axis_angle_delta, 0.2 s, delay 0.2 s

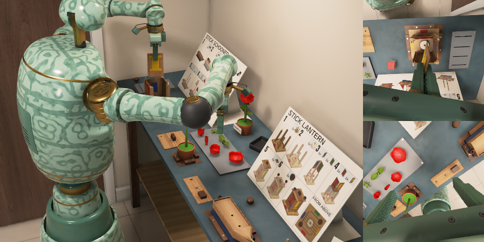R 460 -312 234, 0 0 -100, -58 -82 0, 110. L 488 260 251, 0 1 -100, 40 92 1, 3. Base. Camera -393 -1575 1143, 41 75 -51, 88 -48 0

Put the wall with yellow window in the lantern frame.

right position: 0.0 0.0 0.0
left position: 0.0 -3.5 -0.6; rotation: -0.01 0.01 1.00 15.6; gripper: 0.0
base: 0.0 0.0 0.0
